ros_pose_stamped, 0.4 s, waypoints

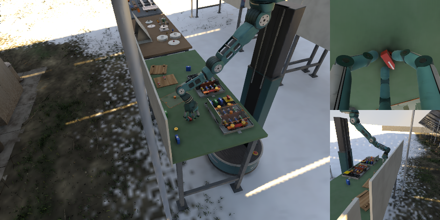R 513 -11 876, 0 0 -100, 62 -79 0, 30, tips 0 -24 153, 21 12 152, -20 12 152. Base. Camera 1022 815 1890, -26 -68 -69, -89 44 -9
pose: {position: {x: 0.5126, y: -0.0108, z: 0.8755}, orientation: {x: 0.945, y: 0.326, z: 0.000, w: 0.001}}
gripper: {position: 0.0304}
thumb: {thumb_x: 0.0000, thumb_y: -0.0235, thumb_z: 0.1526}
index: {index_x: 0.0206, index_y: 0.0119, index_z: 0.1524}
middle: {middle_x: -0.0201, middle_y: 0.0116, middle_z: 0.1522}
base: {forward: 0.0000, left: 0.0000, turn_left: 0.000}

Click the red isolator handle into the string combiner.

pose: {position: {x: 0.5118, y: -0.0105, z: 0.8714}, orientation: {x: 0.947, y: 0.323, z: -0.001, w: 0.000}}
gripper: {position: 0.0297}
thumb: {thumb_x: 0.0000, thumb_y: -0.0221, thumb_z: 0.1527}
index: {index_x: 0.0198, index_y: 0.0113, index_z: 0.1524}
middle: {middle_x: -0.0193, middle_y: 0.0110, middle_z: 0.1522}
base: {forward: 0.0004, left: 0.0000, turn_left: -0.001}
